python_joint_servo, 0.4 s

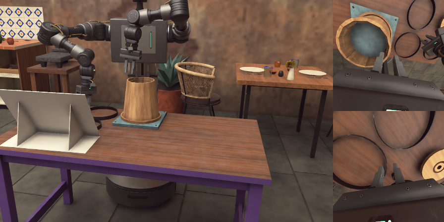R joints 95 35 -126 126 -64 -21 -54, 412 -275 817, 10 -8 -99, 77 -62 13, 26. L joints 114 2 -98 115 -67 17 17, 393 -21 1024, -2 -12 -99, -15 -98 12, 26. Torso joints 720. Base. Camera 2089 244 1380, -94 -3 -33, -4 100 2
right.servo_j([1.666, 0.606, -2.198, 2.199, -1.121, -0.362, -0.945])
right.gripper.move(0.026)
left.servo_j([1.986, 0.043, -1.703, 1.999, -1.173, 0.296, 0.291])
left.gripper.move(0.026)
torso.move(0.720)
base.move(0.000, 0.000, 0.000)

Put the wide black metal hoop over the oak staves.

right.servo_j([1.649, 0.603, -2.199, 2.185, -1.114, -0.373, -0.953])
left.servo_j([1.986, 0.043, -1.703, 1.998, -1.173, 0.296, 0.290])
